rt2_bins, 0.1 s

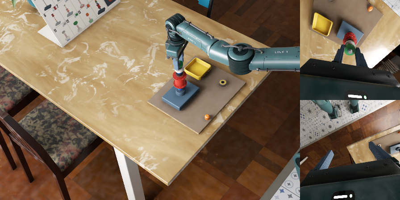R 286 40 364, 0 0 -100, 0 100 0, 110. L 568 477 216, -1 0 -100, -47 88 0, 33. Camera -449 1240 1573, 54 -32 -78, -60 -79 -9

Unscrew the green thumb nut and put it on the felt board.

0 128 128 128 128 128 128 0 128 128 128 129 128 170 253
